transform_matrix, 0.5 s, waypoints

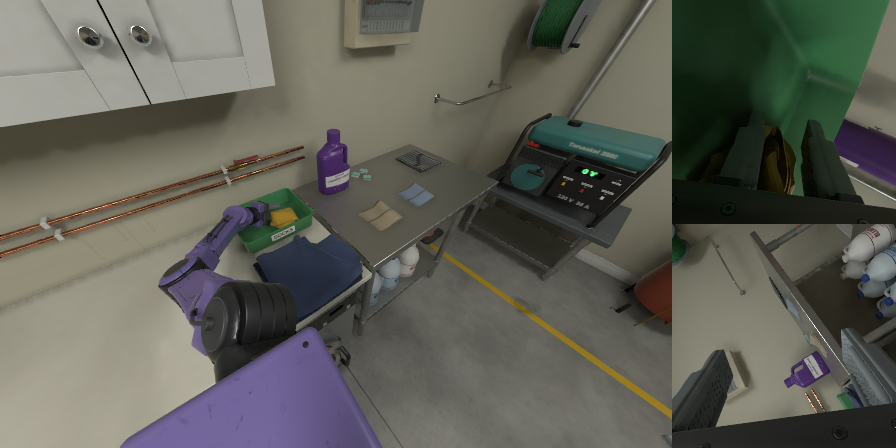R 511 -188 154, 63 75 -21, -37 6 -93, 94. L 282 854 38, 79 40 -45, 37 27 89, 33. Base. Head 57 43. Camera 95 70 669, 39 62 -68, 84 -54 0
right matrix: 0.680 -0.374 0.630 0.511 -0.661 0.056 0.748 -0.188 -0.315 -0.926 -0.209 0.154; gripper: 0.094
left matrix: -0.480 0.372 0.794 0.282 0.875 0.268 0.403 0.854 -0.063 0.888 -0.455 0.038; gripper: 0.033
base: 0.000 0.000 0.000
head: 1.001 0.752

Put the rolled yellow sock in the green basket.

right matrix: 0.680 -0.374 0.631 0.511 -0.662 0.056 0.747 -0.188 -0.314 -0.926 -0.210 0.154
left matrix: -0.673 0.295 0.678 0.244 0.737 0.345 0.582 0.882 -0.062 0.891 -0.450 0.043
